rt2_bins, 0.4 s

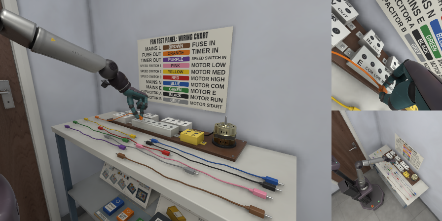R 612 -10 90, -3 -28 -96, 100 -6 -1, 1, tips 15 34 124, 16 56 126, 7 44 65, -10 42 58, -22 42 52. Base. Camera 107 -543 302, 77 59 -25, 60 -80 0

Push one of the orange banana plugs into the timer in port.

0 161 143 147 211 123 131 255 129 135 125 129 122 125 128 128 128 128 128 127 128 128 128 128 128 128
